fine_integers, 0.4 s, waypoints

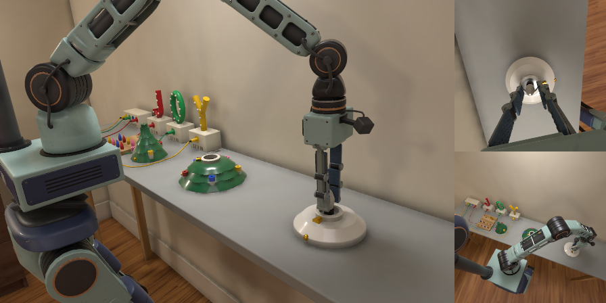R 386 -462 80, 0 -1 -100, -98 -17 0, 36. Base. Camera -198 -901 438, 57 76 -32, 78 -62 -8
38611,-46185,7985,24020,-20161,67,3550,0,0,0

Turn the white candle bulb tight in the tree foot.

38617,-46168,7988,23985,-20210,63,1849,-37,19,0
